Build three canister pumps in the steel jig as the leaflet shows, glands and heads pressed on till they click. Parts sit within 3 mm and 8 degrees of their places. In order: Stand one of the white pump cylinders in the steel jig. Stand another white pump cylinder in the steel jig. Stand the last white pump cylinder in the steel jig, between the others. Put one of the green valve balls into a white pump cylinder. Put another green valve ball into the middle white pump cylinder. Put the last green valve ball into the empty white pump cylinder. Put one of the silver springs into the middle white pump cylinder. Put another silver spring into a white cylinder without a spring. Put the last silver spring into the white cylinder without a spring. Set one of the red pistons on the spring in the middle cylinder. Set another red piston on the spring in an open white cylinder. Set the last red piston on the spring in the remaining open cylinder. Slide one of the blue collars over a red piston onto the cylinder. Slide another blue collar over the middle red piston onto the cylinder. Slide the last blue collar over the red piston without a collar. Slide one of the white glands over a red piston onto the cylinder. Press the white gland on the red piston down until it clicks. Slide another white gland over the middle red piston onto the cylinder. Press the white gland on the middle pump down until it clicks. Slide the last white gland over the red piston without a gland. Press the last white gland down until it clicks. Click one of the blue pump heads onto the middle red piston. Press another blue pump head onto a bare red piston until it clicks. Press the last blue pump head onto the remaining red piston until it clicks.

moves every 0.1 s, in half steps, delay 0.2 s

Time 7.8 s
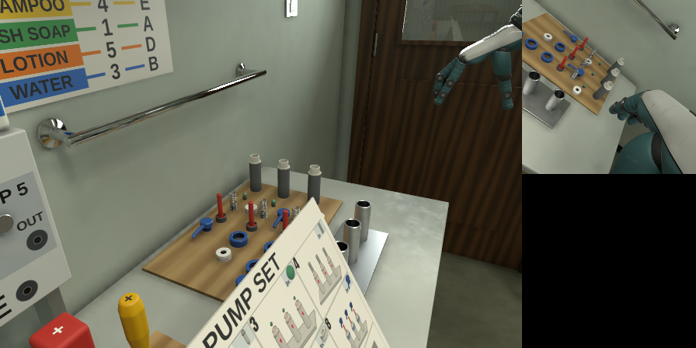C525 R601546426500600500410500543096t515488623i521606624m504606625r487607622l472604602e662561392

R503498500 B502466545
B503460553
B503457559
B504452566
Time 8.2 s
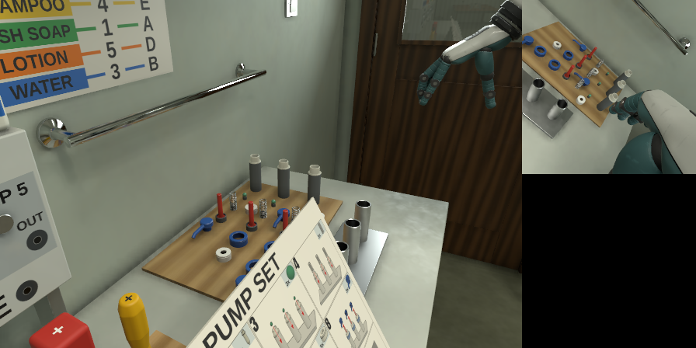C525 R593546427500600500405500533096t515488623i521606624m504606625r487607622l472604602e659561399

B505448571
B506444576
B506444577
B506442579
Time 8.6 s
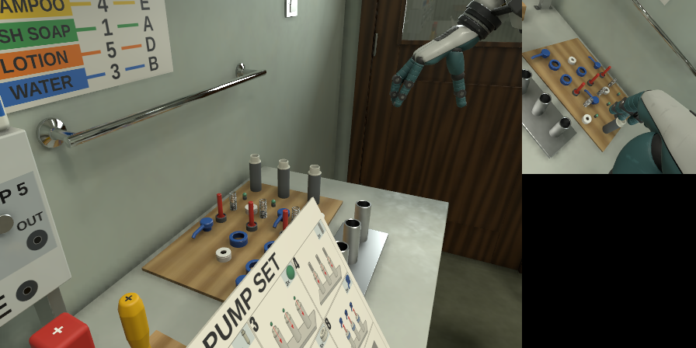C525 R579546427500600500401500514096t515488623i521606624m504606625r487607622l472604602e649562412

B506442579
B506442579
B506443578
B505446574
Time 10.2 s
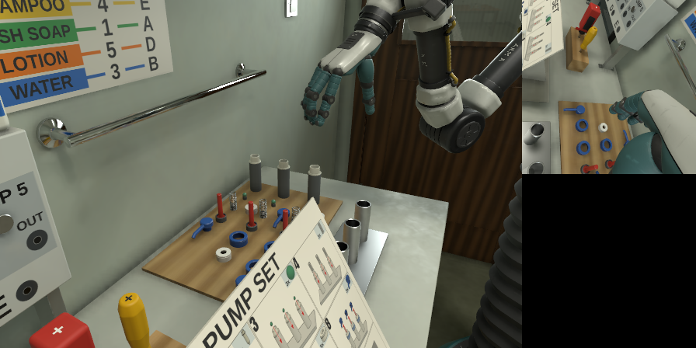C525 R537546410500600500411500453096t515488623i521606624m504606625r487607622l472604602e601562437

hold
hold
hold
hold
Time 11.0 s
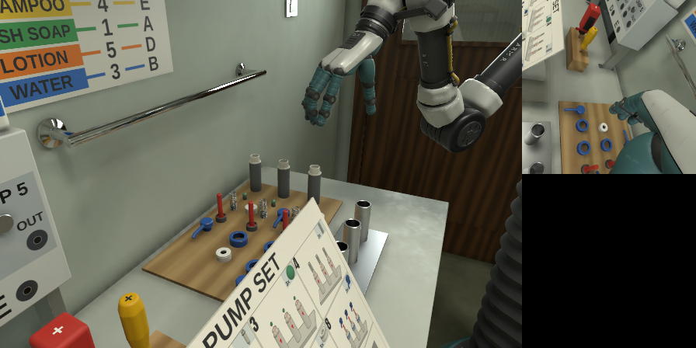C525 R537546410500600500411500454096t515488623i521606624m504606625r487607622l472604602e601562438

R500504504500504500500
R490522517500514498500
R476550540499526494500
R464576565499540494500
R457594588500550496500
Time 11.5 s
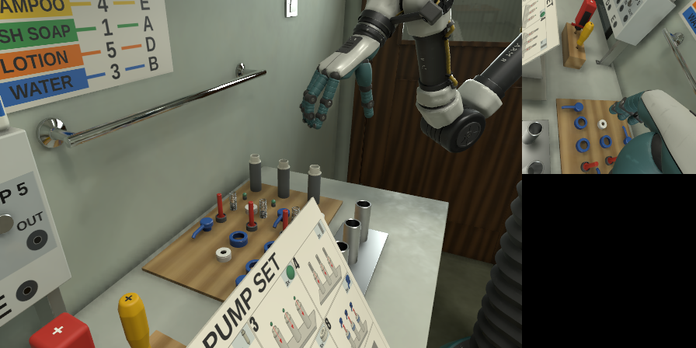C525 R536549412501600500409501459096t515488623i521606624m504606625r487607622l472604602e602562439

R460602607502554498500
R463598615502554502500
R471588614502548504500
R479568598503538506500
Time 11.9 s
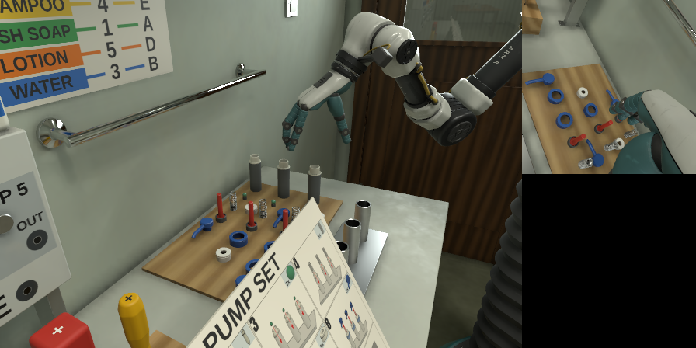C525 R527568430505600499401504491096t515488623i521606624m504606625r487607622l472604602e608565457

R487548577503528506500
R494522542501516506500
R498508516
hold
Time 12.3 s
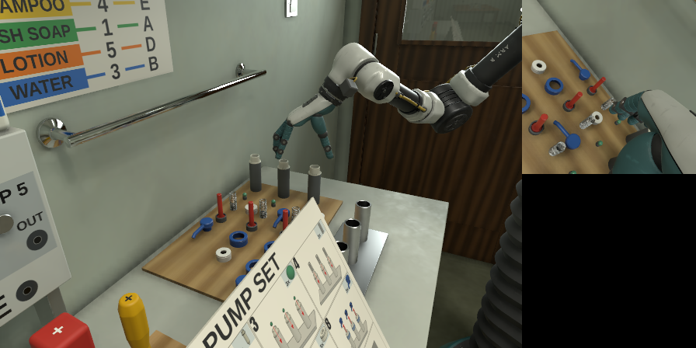C525 R523581448501600499401501515096t515488623i521606624m504606625r487607622l472604602e614564475

R502496498502500500500
R502496498
hold
Rm500497500
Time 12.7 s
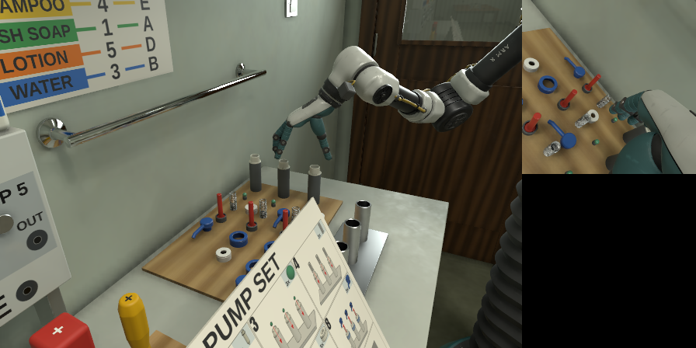C525 R523582449500600500401500516096t515488623i521606624m504606625r487607622l472604602e615563477

Ri498500500m500480498r500487501l500497502
Ri496500500m500453483r500460494l502476507
Ri495500500m502444459r502439468l506444494
Ri496500500m502459454r503448451l507438465
Rm502483466r502474452l505460454
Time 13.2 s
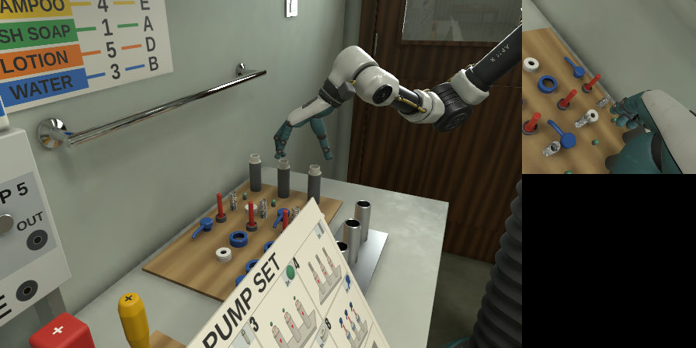C525 R523582449500600500401500516092t515488623i519606624m504584622r487591622l472598605e615563476

Rr501495473l502489463
Rr500500490l500500487
Rt500502501i500496501r500500497l500501494
R506500505500506500500t500512501i500483501
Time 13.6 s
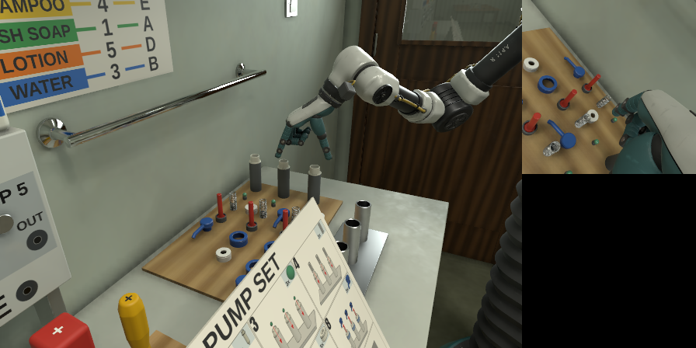C525 R523582449500600500401500516072t515488623i515605624m506544576r490540569l479538565e615563476

R511502513500516500500i500484501
R517510530500526500500t500513501i500487500
R526516545500532500500i500487500
R534526560500536500500t500505498i500494500
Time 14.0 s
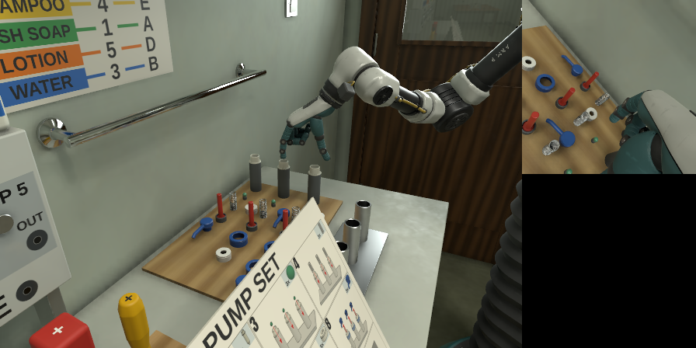C525 R523582450500600500402500521056t515496625i515591625m506543575r490540566l478539560e616564477

R537530570500536500500t500509499i500494500
R536534566500534500500t500511500i500497500
R529532553500530500500t500502500i500496500m500500499
R519526532502524500500t500501500i500499500
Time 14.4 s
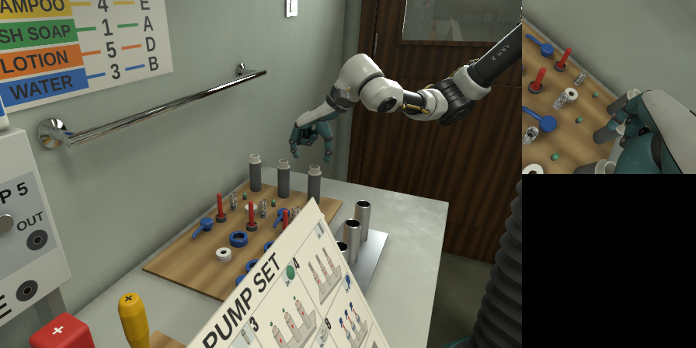C525 R529587461500600500409500543041t515506624i515581625m506543575r490540566l478539559e621561486

R511518515502516500500t500503500i500499500
R504510502500510498500
Rt500505500
R500498498500500500500t500507499i500492499m500500499r500500499l501501499
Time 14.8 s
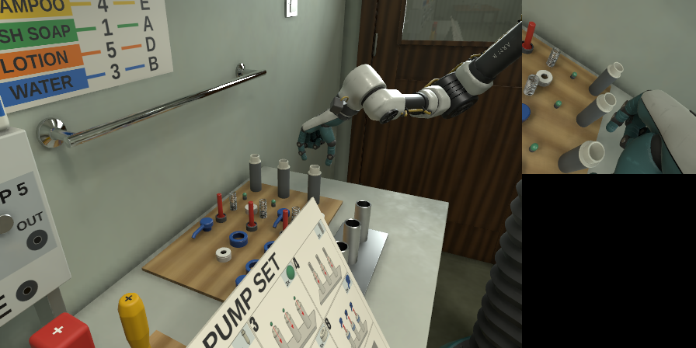C525 R533593469500600500418500557035t515511624i515578625m506543574r490540566l478539559e625560491

Rt500501500i499500500m501500500l501501500
Rm500500501r500500501
Rm500500501r500500501l500500501
hold
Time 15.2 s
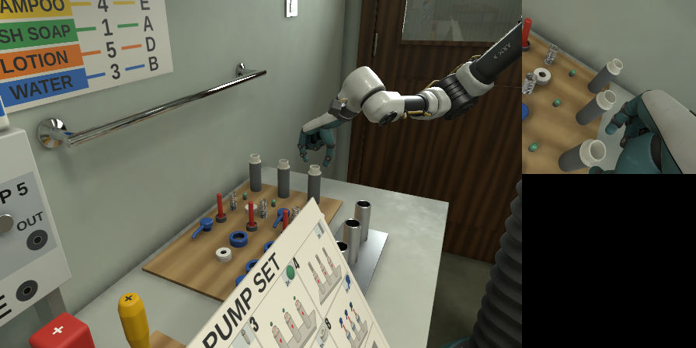C525 R533594469500600500419500558026t515518624i515574625m506543573r490540565l479539559e626560490

R500494496
hold
hold
hold
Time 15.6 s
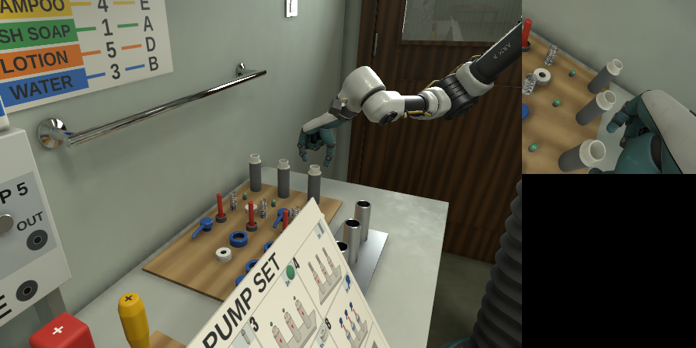C525 R533594469500600500419500558030t515516624i515578625m506543574r490540566l479539560e625560490

R500506498t500506500i500495500
R500514500
R500520500i500495500
R500520500t500504500i500495500
R502516498t500504500i500495500
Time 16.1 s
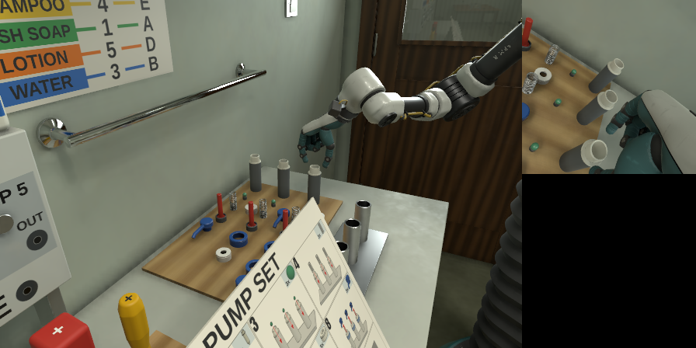C525 R533595469500600500419500558025t515519624i515574625m506543574r490540566l479539560e626561489

R502510498t500504500i500495500
Rt500504500i500495500
Rt500504500i500495500
Rt500504500i500495500
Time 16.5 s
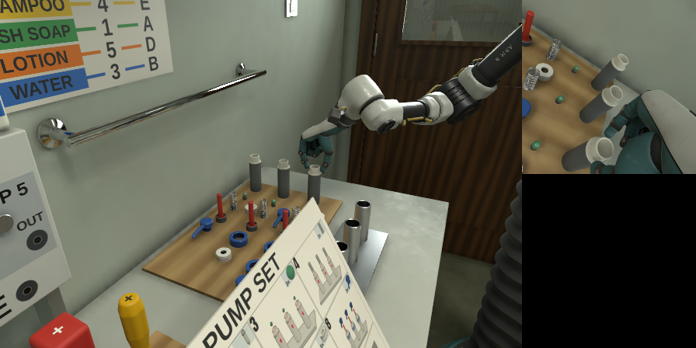C525 R533599469500600500419500558017t515524624i515569625m506543574r490540566l479539560e627562488

Rt500505500i501495500
Rt500501500i500498500
Rt500507498i501492498m500500499r500500499l500500499
Rt501513496i502486495m500500497r500500497l501500497
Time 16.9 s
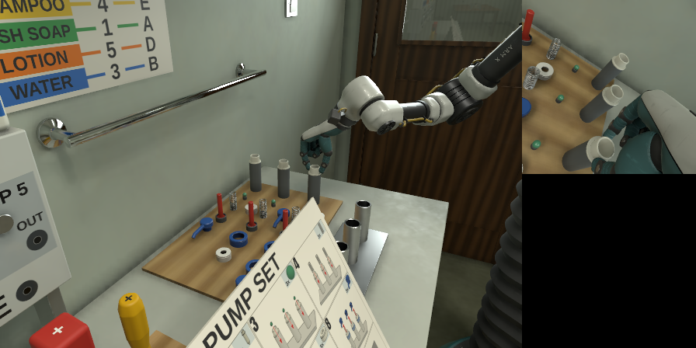C525 R533599469500600500419500558012t515527625i515565626m506543574r490540566l479539560e627563488

R500490498502500500500t502518495i503483494
R500478498m500500497r500500497
R500456496t501518495i502484495m500500497r500500497l501500497
R500432498m500500497
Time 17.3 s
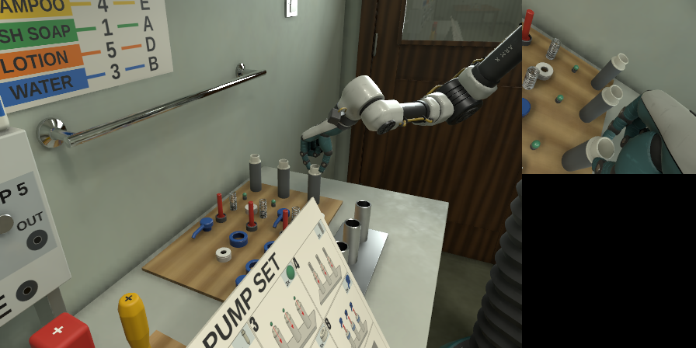C525 R533598469500600500419500558010t515528624i516563625m506543572r490540564l479539557e627563488

R500410498500496500500t502518495m500500497r500500497
R500394500500488500500m500500497r500501497l500500498
R505398486500478498500
R518414462500468498500m500500497r500501497l500500498
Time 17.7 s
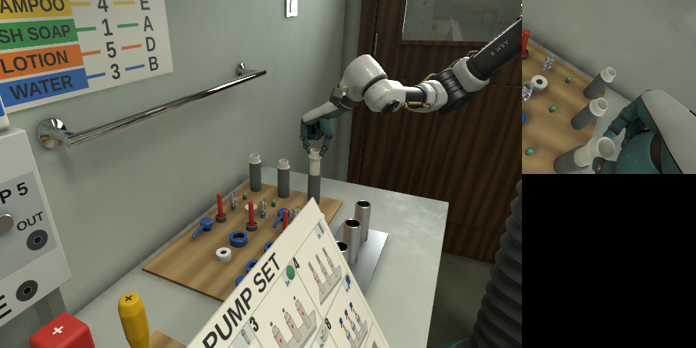C525 R533585469499600500418499557010t515529624i515564625m506544568r490540560l479539555e623557493

R533438433500462498500
R543464410500462500500
R546484396500462500500m500501498r500501499l500501499
R547496390500462498500
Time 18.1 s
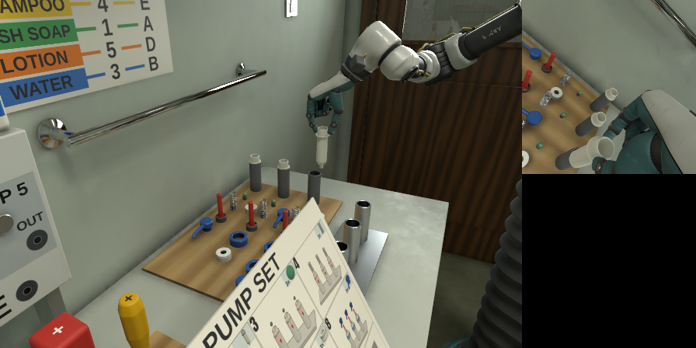C525 R537570461500600501407500538010t515529624i515564625m507544565r490541557l479539552e618541505

R547500390500462498500
R549506392500462500500m500501499r499501499l500501499
R546510400500464500500
R540516415500466500500
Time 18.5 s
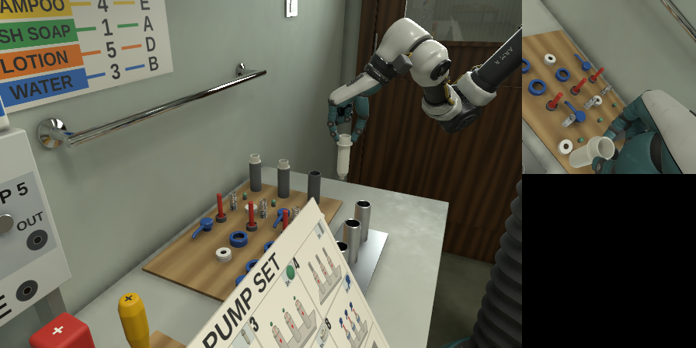C525 R546569441500600500401500513010t515529624i515564625m507545563r490541557l478540552e622565479

R530516439500474500500
R519516466500480500500
R509512485500488500500
hold
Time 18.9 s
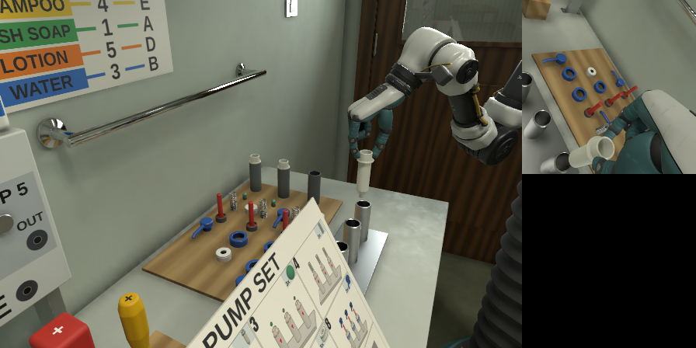C525 R553572426500600501400500493011t515529624i515564625m507545563r490542556l478541551e631577453

hold
hold
hold
hold
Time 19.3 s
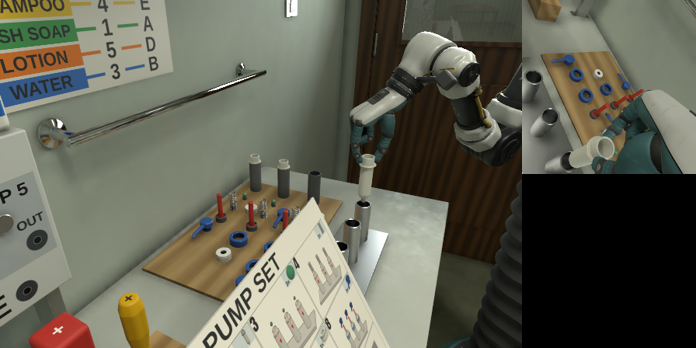C525 R554574425500600501401500489011t515529624i515564625m507545563r490542556l478541551e633577452

R502504496
R502514496498500498500
R502528496
R502538498
R502550498
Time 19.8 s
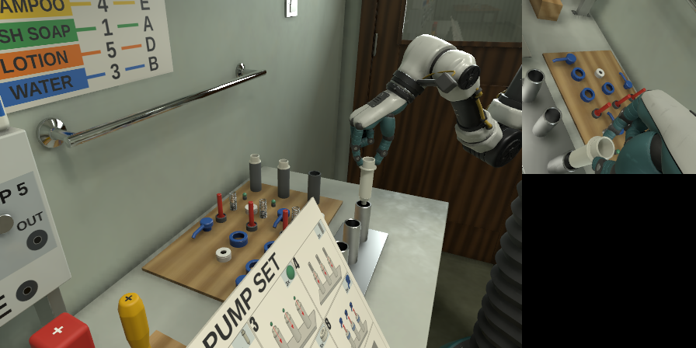C525 R554576425501600500401501489011t515529624i515564625m507545563r490542556l478541551e634577452

R502560498
R502562498
R502558498
R502546498
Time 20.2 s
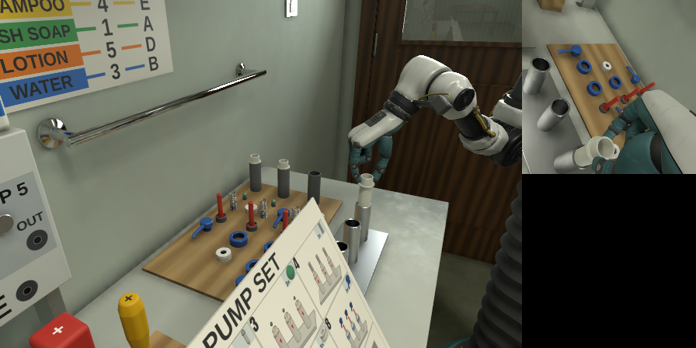C525 R554587425501600500401501489011t515529624i515564625m507545563r490542556l478541551e640578454

R502536498
R500522498
R500510498
hold
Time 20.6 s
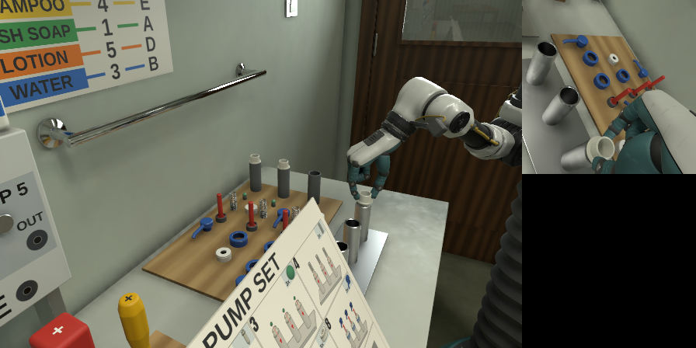C525 R554596425501600500401501489011t515529624i515564625m507545563r490542556l478541551e645579455

R502498498
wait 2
Rt501509498i501491498
Rt500499500i500499500
Rt500498500i500502500
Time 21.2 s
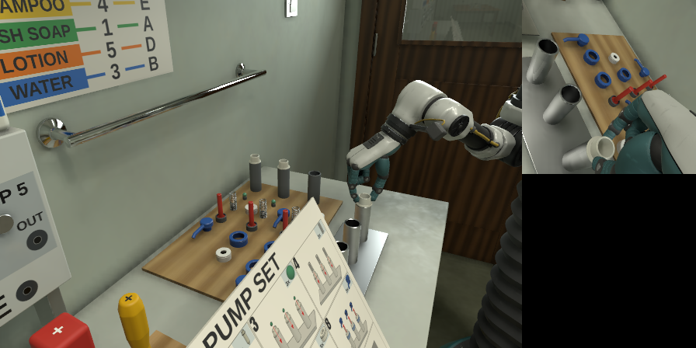C525 R554597425501600500401501489011t515529624i515564625m507545563r490542556l478541551e646579455

Rt500496500i500504500
Rt500490500i500510500m500500502r500499502l500499501
Rt500488500i500513500m500498506r501497503l501497503
Rt500491500i500509500m500498507r500499506l501498505
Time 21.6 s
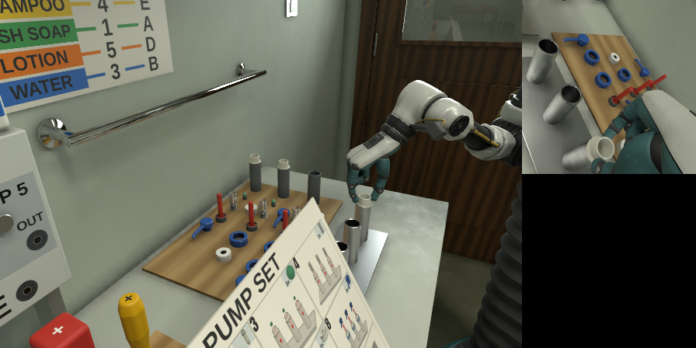C525 R554597425501600500401501489016t515526625i515567626m507545563r490542556l478541551e646579455

Rt500496500m500498508r500499504
Rm500500506r500500503
Rr500500502l500500502
R500492500r500500502
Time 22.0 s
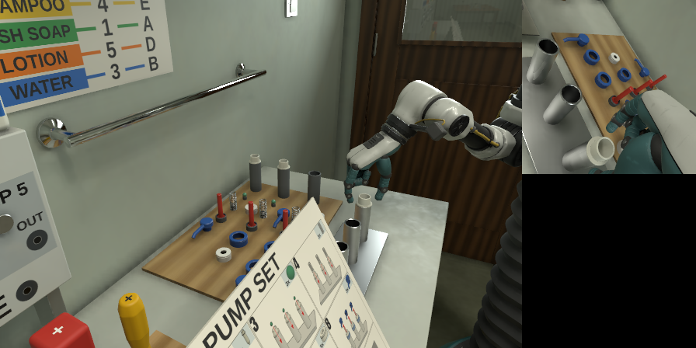C525 R554597425501600500401501489030t515515625i515578626m507543571r490540562l479539556e646579455

R496482504502500502500r500500502l500500502
R486474519502502502500r500500502
R472468538502508502500r500500502l501500502
R456468558500514500500r500500502
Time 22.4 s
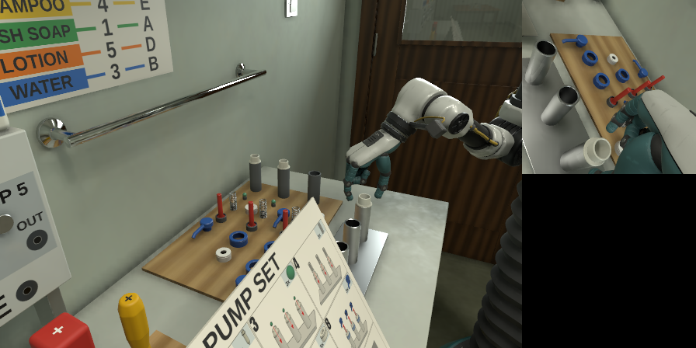C525 R553595425500600500401500489030t515515625i515578626m507544574r490540564l478539558e646579455

R445474571500520500500
R438480582500522500500
R438486582500522500500
R438488582500522500500m500500501
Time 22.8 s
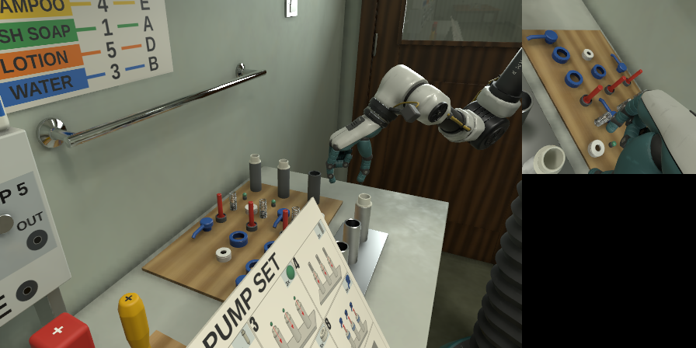C525 R544590437500600500400500499030t515515625i515578626m507544574r490540566l479539559e636574471

R440492583500524502500
R438496584500524502500
R438500584502522500500
R436502582502522500500
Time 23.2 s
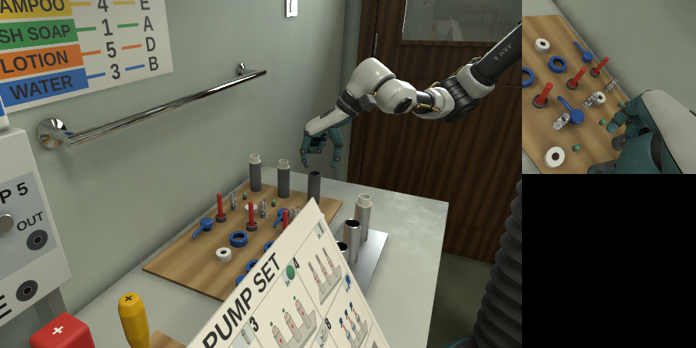C525 R532589454500600500401500515030t515515625i515578626m507544574r490540566l479539559e625561488

R438506582502522502500
R442510577500522502500
R454512564500518502500
R468514543500514500500
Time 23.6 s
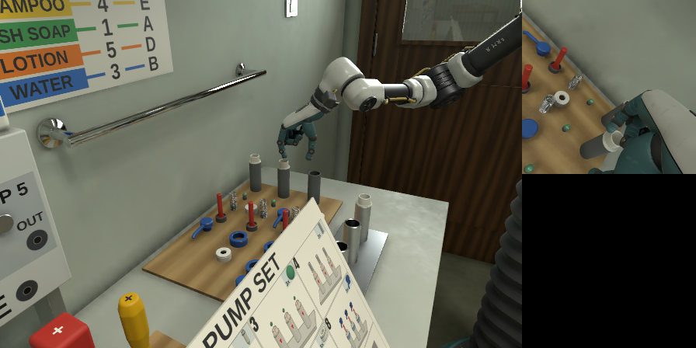C525 R519590471500600500404500529030t515515625i515578626m507544575r490540566l479539559e618554494

R484512525502512500500
R493508507
R500504500
hold
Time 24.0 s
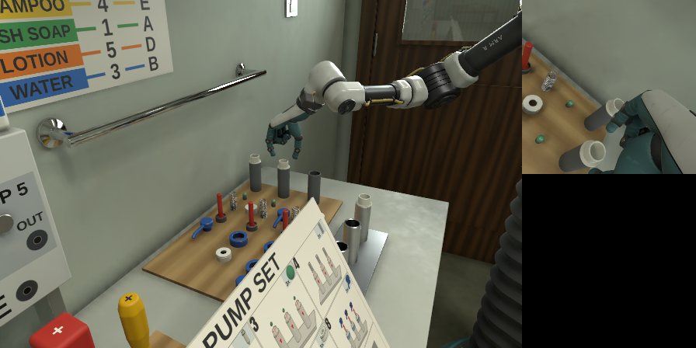C525 R513593479501600500408501539030t515515625i515578626m507544575r490540566l479539559e614553491

hold
R502504500500500502500t500506500i500494500
R502514500500502502500
R504520500i500494500
R502518500t500505500i500493500
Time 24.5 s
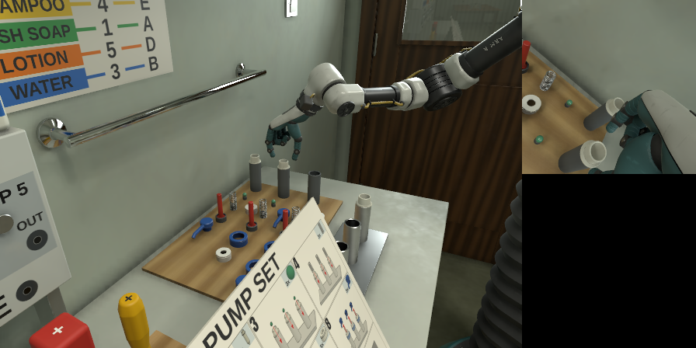C525 R513594480500600500408500539029t515516625i515577626m507544575r490540566l479539559e614554490

R502512500t500505500i500493500
R502508498i500493500
Rt500505500i501493500
R502500498t500505500i501493500
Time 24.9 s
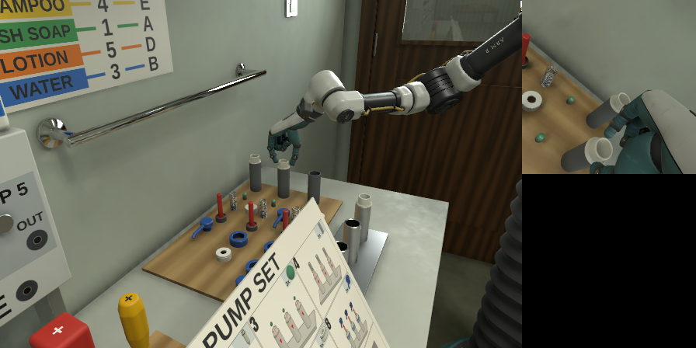C525 R513598480500600500408500540018t515523625i515568626m507544575r490540566l479539559e615556489

Rt500506499i500498499
Ri500493498m500500499
Rt501511497i502487496m500500497r500501498l500501498
Rt501516495i503481494r500500497l500500497
